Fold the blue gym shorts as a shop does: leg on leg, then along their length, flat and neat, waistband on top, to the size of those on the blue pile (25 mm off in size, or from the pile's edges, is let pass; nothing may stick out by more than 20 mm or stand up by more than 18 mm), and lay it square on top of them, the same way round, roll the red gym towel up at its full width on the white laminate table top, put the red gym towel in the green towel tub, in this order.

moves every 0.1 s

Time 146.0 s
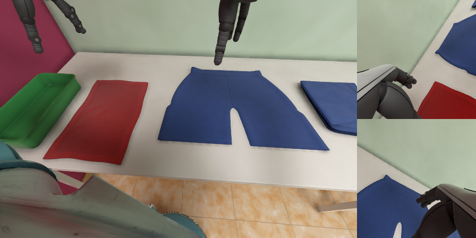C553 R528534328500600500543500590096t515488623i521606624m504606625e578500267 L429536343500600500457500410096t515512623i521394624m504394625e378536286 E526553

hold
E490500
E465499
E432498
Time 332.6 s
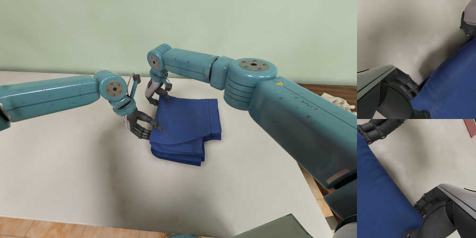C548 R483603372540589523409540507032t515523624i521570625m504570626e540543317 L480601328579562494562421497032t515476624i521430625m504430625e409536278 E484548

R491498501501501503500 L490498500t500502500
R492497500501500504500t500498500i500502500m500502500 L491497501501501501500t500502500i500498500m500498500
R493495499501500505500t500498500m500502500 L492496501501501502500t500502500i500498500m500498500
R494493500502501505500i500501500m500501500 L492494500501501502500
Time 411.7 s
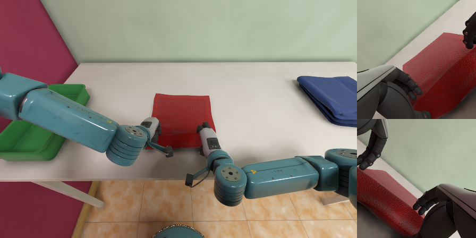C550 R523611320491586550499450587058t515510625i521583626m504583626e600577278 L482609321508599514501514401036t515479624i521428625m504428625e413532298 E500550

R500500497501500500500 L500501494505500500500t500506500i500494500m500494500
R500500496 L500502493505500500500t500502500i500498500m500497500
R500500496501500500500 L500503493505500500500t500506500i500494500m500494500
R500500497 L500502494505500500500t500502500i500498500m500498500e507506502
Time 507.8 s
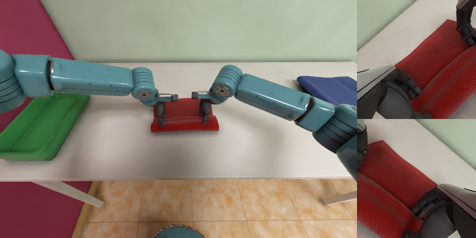C550 R528610347491597477499523597039t515520624i521574625m504574625e594559293 L485610344509597477501477403040t515480624i521426625m504426625e419532300 E500550

R500507497513500500500 L500508497513500500500t501496500i500503500m500501500
R500508497512500500500t501504500e509505493 L500508497512500500500t501492499i500505499m500503499e498503499
R501505499507500500500t501508499i500496500m500498500 L500506498508500500500t500490499i500506499
R500502500t501507499 Lt500494499m500503499
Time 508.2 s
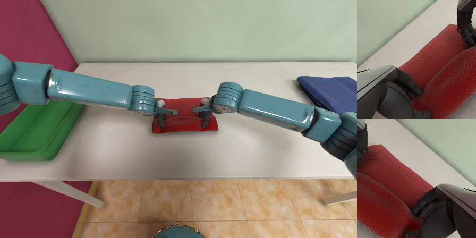C550 R528613346491599492499508600035t515523624i521573625m504573625e597561290 L485613344509599493501493400031t516475624i521430625m504428625e417533300 E500550

Rt500504499m500498499 Lt500498500i500501500m500502500
R500501500500500500500m500498500
Lt500501500
Rt500500501i500501500
Rt500501500i500499500 Lt500499500i500501500m500501500
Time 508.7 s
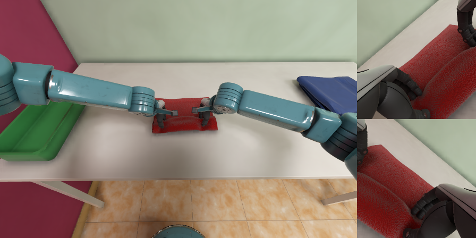C550 R528613346491599492499507600030t515525624i521570625m504571625e597562290 L485613344509599493501493400029t516474624i521431625m504429625e418533300 E500550

R500501500499500500500t500506499i500496499m500497499 L500501501498500500500t500494499i500504500m500503500
R500502500497500500500t501512497i500492498m500495498 L500502501496500500500t501489497i500507498m500504499
R500502501497500500500t501514497i500491498m500494499 L500502501496500500500t501487497i499509498m500505499
R500502501497500500500t501512497m500495499 L500501501497500500500t501488497m500505499
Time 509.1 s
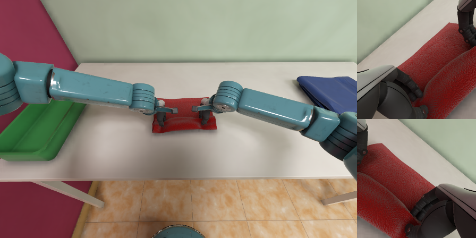C550 R528613346491599490499510599018t516533622i521565624m504567624e597561291 L485613344509599489501489401018t516468622i521436624m504433624e418533300 E500550

R500501500497500500500i500494499m500496500 L500501500497500500500i500506499
R500501500497500500500t500507498i500494499m500496499 L500501500497500500500t500494499i500505499m500503500
R500501500497500499500t500507498 L500501501497500500500t500494499i500505499m500503500
R500501500497500499500t500508498i499494498m500496499 L500501501497500500500i500505499
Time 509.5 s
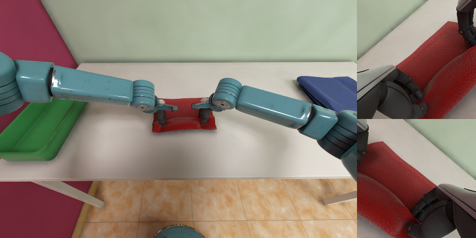C550 R527613346491599486499514599012t517536622i521563624m504564624e596561292 L485613344509598485501485401009t517462622i521439624m505437624e419533300 E500550

R501501500497500500500m500496499 L499502500497500500500t500493498i500506499m500503499
R501501500497500500500i499494498 L499502500497500500500
R501501500497500500500t500509498 L500502500497500500500t500493498i499506499m500503500
R500502501497500500500i500494499m500496500 L500502499497500500500i499506498
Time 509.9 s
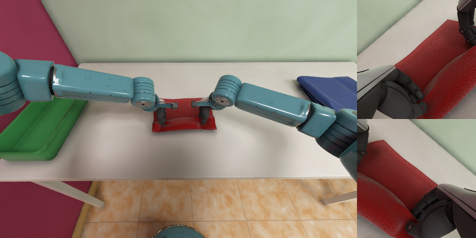C550 R528613346491598481499519598011t517537623i521562624m504563624e595561292 L485613344509598481500481402006t517461622i521441624m505440624e419533300 E500550

Rt500509497 Lt500492498i500507498m500503500
Rt500509497i500493499m500495499 Li500507498
Rt500510496i500493498 Li500507498m500503499
R501502499i500493498m501495499 Lt500491497i499507498m500504499
Ri500493498
Rt500511497 Li499508498
Rm500495498 L499502500
Ri499493498 Lt500490497m500504499
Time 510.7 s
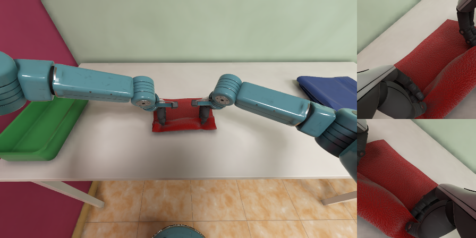C550 R528613346491598480499520598009t517537623i521560625m505562625e595560292 L485613344509597480500480402004t516461623i521442625m504441624e419533300 E500550

Rt499512496i499492498 Li500508497
Rm500494498
L499502499t500489496m500504498
R501500500t500512496i500492497 L499501499499500501500
R501499499 L499499499i499508497
R501497499499500499500i500492497 L499496499
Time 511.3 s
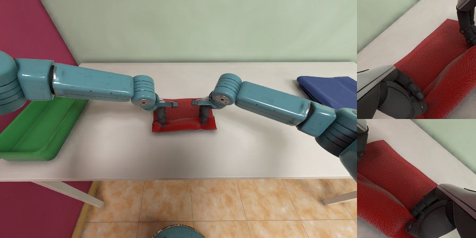C550 R528613346491598480499520598008t517537623i521560625m504561625e595560292 L485613343509597479501479402004t517461623i521443625m504442624e419532300 E500550

R501494498 L499494498
R500492497501501500500 L499492497502500501500
R500491495503501500500t500512496 L499491496503500501500
R501491494506500500500 L499491494506500500500e496491498
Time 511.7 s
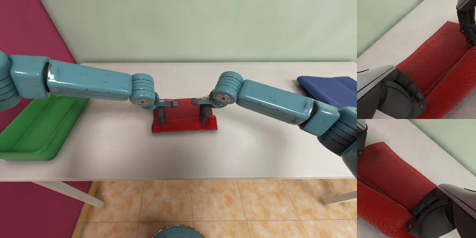C550 R528610344492598481500519598007t517538623i521560625m504560625e596559292 L485610342508598481501481402003t517460623i520443625m504442624e418530300 E500550

R501492492508500500500 L500492492508500500500
R500493490508500500500 L500493490508500500500
R500494490508500500500i499492497m500495498 L500495489508500500500
R500497490509500500500 L499497489509500500500
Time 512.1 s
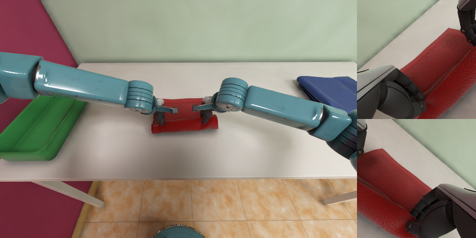C550 R528607341492599493500507600007t517538623i521560625m504560625e599560290 L485607339508599493501493400002t517460622i520443625m504442624e416528299 E500550

R500499489509500500500 L500498489509500500500
R500499488509500500500 L500499489509500500500
R500499488509500500500 L500500488509500500500e500501500
R501500488509500500500 L500500488509500500500
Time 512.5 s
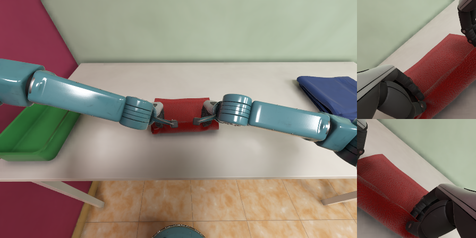C550 R528606337491599507500493600006t517538623i520560625m504560625e603562287 L485606334508599507501506400002t517459622i520442625m504443624e415529298 E500550

R500500488508500500500e506503495 L500499488509500501500
R500500488508500500500 L500501488508500501500
R500501489508500499500 L500501489507500500500
R500503489507500500500 L500503489507500500500
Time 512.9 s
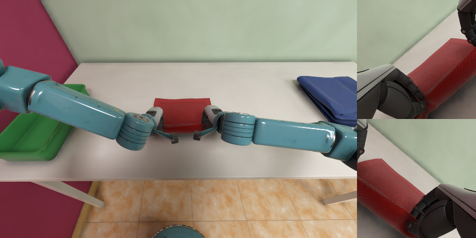C550 R528606332492598519500481598006t517539623i520560625m504559625e604564284 L485606330508598519501519402001t517459622i520442625m504443624e415531299 E500550

R500504490507500500500 L500505489507500500500
R501506490507500500500 L500506490507500500500
R501507490507500500500t500511496i500491497 L500507490507500500500
R500507491507500500500 L500507490507500500500
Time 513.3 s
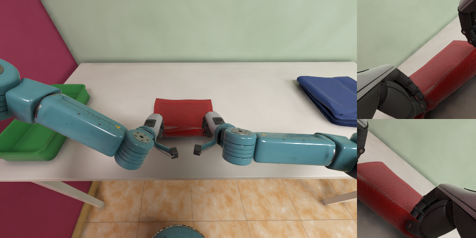C550 R528608328491595529500471596006t517539623i521560625m504559625e605568281 L485608326508595529501529404001t517459622i520442625m504443624e417536299 E500550

R500508491506500500500 L500507491506500500500e508510502
R500508492505500500500 L500508493505500500500e508508502
R500509493504500500500 L500509494504500500500
R500508495504500500500 L500508495504500500500
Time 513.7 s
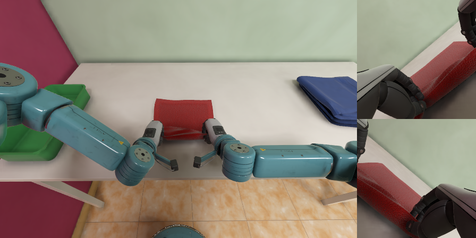C550 R528611325491593536500464593005t517539623i521560625m504559625e606571279 L485611323508593536501536407001t517459622i520442625m504443624e420541300 E500550

R500508496503500500500 L499507496503500500500
R500506497502500500500 L500506497502500500500
R500505498501500500500 L500505498
L500503499501500500500
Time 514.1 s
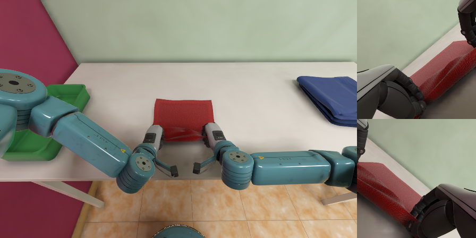C550 R528613324491591540500460592005t517539623i521560625m504559625e605574277 L485614322508592539501540408001t516459622i520442625m504443624e421544300 E500550

hold
hold
R501502499501500500500 L500500499501500500500i500509497
R501502498502500500500t499506498i500494498m500497499e500500501 L500500498t500496499i500506498m500501500
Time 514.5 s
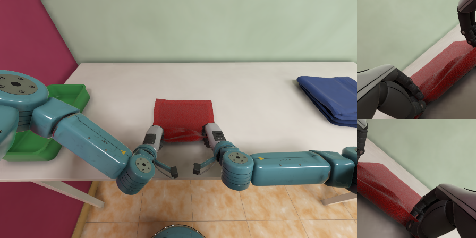C550 R528613324491591541500459591005t517539623i521560625m504559625e606574277 L485614322508591541501541409001t517459622i521442625m504443624e422545300 E500550

R501501498502500500500t499498500i500499500m500501500 L500499498502500500500t499504501i500500499m500497501
R500500498502500499500t498492501i500503500m500503500 L500497499502500500500t498509502i500496500m500495501
R500499499t498490501i500505500m500505500 L500496499502500500500t498513502i500493501m500492501
R500498499502500500500t498492501i500504500 L500496500503500500500t499508501i500494501m500496501
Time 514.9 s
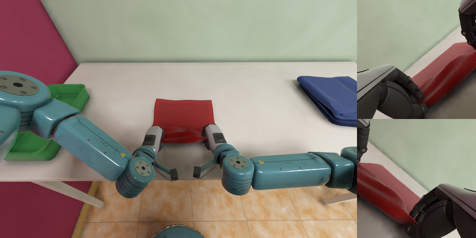C550 R528613323492590543499456590016t516532624i521563625m504563625e605574277 L485613321508590543501543410013t515467624i521438625m504438625e422545300 E500550

R500496500t499491501i500506501m500507501 L500496500503501500500t500508500i500494500m500494500e498503499
R500495500502500500500t500496500i500503500m500504500 L500495500t500502500i500498500m500498500
R500492501500500500500t500498500i500503500m500503500 L500492501499500500500t500504500i500497500m500496500
R500491501498500500500t500499500 L500490501497500500500i500498500
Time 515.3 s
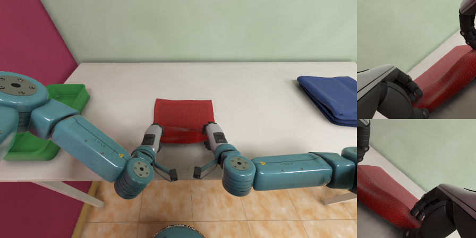C550 R528611323491589545499455589027t515525624i521568625m504568625e606573277 L485610321508589545500545411024t515473624i521434625m504433625e421545300 E500550

R500488502496500500500m500501500 L500487502497500500500t500503500i500497500m500497500
R500486502496500500500t500498500i500502500m500502500 L500486503496500500500t500503500m500498500
R500485504496500500500t500499500m500501500 L500487503496500500500i500498500
R500488504495500500500t500498500m500501500 L500488504495500500500i500498500m500498500e495485499
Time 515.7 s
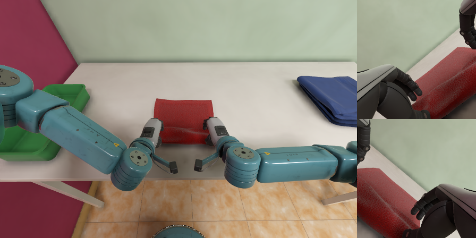C550 R528605324491591540499460592031t515524624i521570625m504570625e606570279 L485605322508591540500540408031t515476624i521431625m504430625e418540300 E500550

R500492504493500500500i500501500m500501500 L500492504493500500500m500499500e495486498
R500496505491500500500i500501500 L500495506491500500500t500501500m500499500e493488497
R500498508489500500500m500501500 L500499508489500500500e492488497
R500500510486500500500t500499500i500501500m500501500 L500500510486500500500t500502500i500499500m500499500
